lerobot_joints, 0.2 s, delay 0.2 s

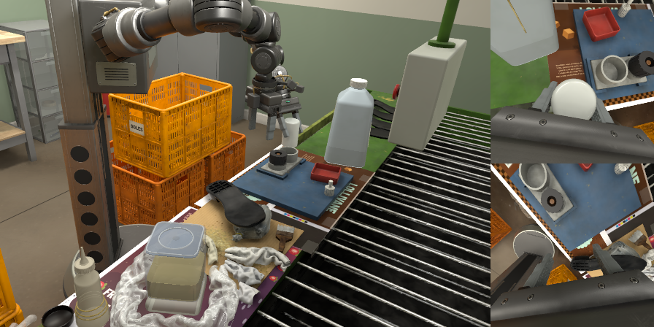R joints 119 45 -124 117 -70 12 129, 470 -331 988, 0 0 -100, 48 -87 0, 75. L joints 91 2 -117 75 -31 -3 108, 628 -89 882, 30 -49 -82, -86 -52 0, 57. Torso joints 735. Base. Camera 291 -1412 1438, 11 88 -46, 99 -10 5
{"right_j1.pos": 118.9, "right_j2.pos": 44.9, "right_j3.pos": -123.9, "right_j4.pos": 116.7, "right_j5.pos": -69.8, "right_j6.pos": 12.4, "right_j7.pos": 129.0, "right_grip.pos": 68, "left_j1.pos": 90.9, "left_j2.pos": 1.6, "left_j3.pos": -116.7, "left_j4.pos": 74.9, "left_j5.pos": -30.8, "left_j6.pos": -2.9, "left_j7.pos": 107.5, "left_grip.pos": 52, "t1.pos": 735.3, "forward.pos": 0.0, "left.pos": 0.0, "turn_left.pos": 0.0}

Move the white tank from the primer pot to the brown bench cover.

{"right_j1.pos": 112.6, "right_j2.pos": 32.5, "right_j3.pos": -123.2, "right_j4.pos": 102.8, "right_j5.pos": -65.7, "right_j6.pos": 14.0, "right_j7.pos": 128.9, "right_grip.pos": 68, "left_j1.pos": 90.1, "left_j2.pos": 1.5, "left_j3.pos": -116.9, "left_j4.pos": 74.4, "left_j5.pos": -30.4, "left_j6.pos": -3.2, "left_j7.pos": 107.0, "left_grip.pos": 47, "t1.pos": 734.7, "forward.pos": 0.0, "left.pos": 0.0, "turn_left.pos": 0.0}
